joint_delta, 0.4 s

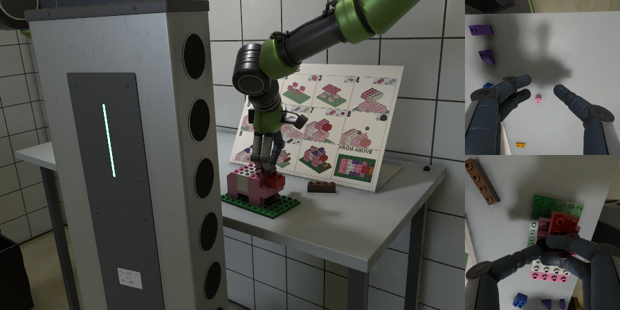R joints -79 -38 105 -43 -68 -79, 165 -133 814, -1 1 -100, -100 8 2, 1, tips 0 -10 129, 12 13 131, -12 4 128. L joints -23 -30 105 -41 -80 -79, 257 222 836, 0 0 -100, 37 93 0, 32, tips 0 25 146, 12 -24 147, -12 -24 147. Torso joints 786. Base. Camera -665 -421 1138, 87 39 -31, 40 -92 -6

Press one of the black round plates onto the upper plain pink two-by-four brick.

R503498506501499496502t500498500i500501500m500502500 Lt500500500i500500501m500500500 B500500500
